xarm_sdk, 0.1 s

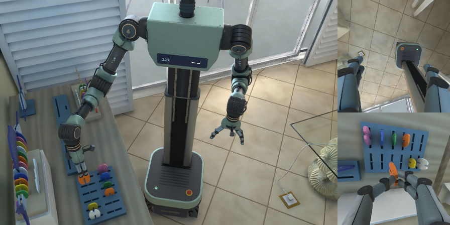R 529 -396 172, 17 12 -98, 79 57 21, 1, tips 0 -5 143, 12 14 148, -12 13 148. L 260 259 219, 0 0 -100, 0 -100 0, 126, tips 0 75 145, 12 -74 147, -12 -74 147. Base. Camera 1247 76 1375, -69 -8 -72, -14 99 3
right.set_servo_cartesian([529.1, -395.6, 171.9, 167.9, 0.5, 125.8])
right.set_gripper_position(7)
right.move_thumb(0.0, -4.7, 143.4)
right.move_index(11.5, 13.6, 147.8)
right.move_middle(-11.5, 13.1, 147.5)
left.set_servo_cartesian([259.7, 259.4, 219.3, 179.9, 0.1, 0.0])
left.set_gripper_position(850)
left.move_thumb(0.0, 75.1, 145.4)
left.move_index(11.5, -74.1, 146.5)
left.move_middle(-11.5, -74.1, 146.5)
base.move(0.0, 0.0, 0.0)

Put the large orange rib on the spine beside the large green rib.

right.set_servo_cartesian([510.7, -419.6, 217.1, 167.8, 0.2, 135.7])
right.set_gripper_position(0)
right.move_thumb(0.0, 1.4, 137.3)
right.move_index(11.5, 8.5, 143.3)
right.move_middle(-11.5, 8.5, 144.0)
left.set_servo_cartesian([259.6, 259.1, 219.4, 180.0, 0.0, 0.0])
base.move(0.0, 0.1, 0.0)
